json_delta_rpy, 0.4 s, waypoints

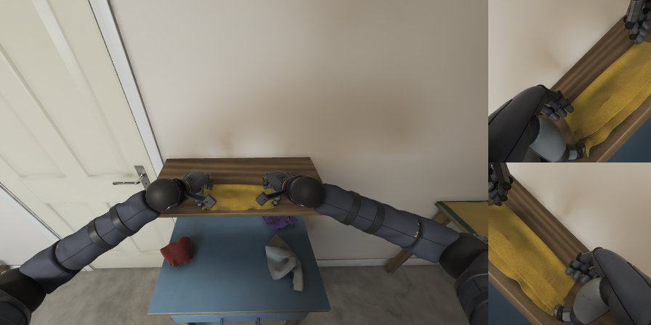R 577 -91 1155, 24 7 -97, 93 26 25, 50, tips 15 14 124, 21 79 125, 4 79 125, -13 79 121, -27 82 109. L 572 130 1156, 25 -6 -97, -93 24 -26, 51, tips 15 -14 124, 21 -80 125, 4 -79 125, -13 -80 122, -28 -81 109. Base. Head 0 38. Camera 137 0 1638, 79 0 -62, 0 -100 0

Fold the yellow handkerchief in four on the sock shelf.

{"right": {"position": {"x": 18.7, "y": 2.7, "z": 1.1}, "rotation": {"roll": -1.4, "pitch": 4.4, "yaw": -0.9}, "grip": 0.40, "thumb": {"thumb_x": 0.1, "thumb_y": 7.1, "thumb_z": 0.0}, "index": {"index_x": 0.0, "index_y": -6.0, "index_z": 0.0}, "middle": {"middle_x": 0.0, "middle_y": -6.0, "middle_z": 0.0}, "ring": {"ring_x": 0.0, "ring_y": -6.0, "ring_z": 0.0}, "little": {"little_x": 0.0, "little_y": -6.0, "little_z": 0.0}}, "left": {"position": {"x": 22.1, "y": -1.8, "z": -0.1}, "rotation": {"roll": 1.4, "pitch": 4.9, "yaw": 1.0}, "grip": 0.41, "thumb": {"thumb_x": 0.0, "thumb_y": -6.0, "thumb_z": 0.0}, "index": {"index_x": 0.0, "index_y": 6.1, "index_z": 0.0}, "middle": {"middle_x": 0.0, "middle_y": 6.0, "middle_z": 0.0}, "ring": {"ring_x": 0.0, "ring_y": 5.9, "ring_z": 0.0}, "little": {"little_x": 0.2, "little_y": 6.1, "little_z": 0.0}}, "base": {"forward": 0.1, "left": 0.0, "turn_left": 0.0}, "head": {"pan": 0.8, "tilt": -0.9}}
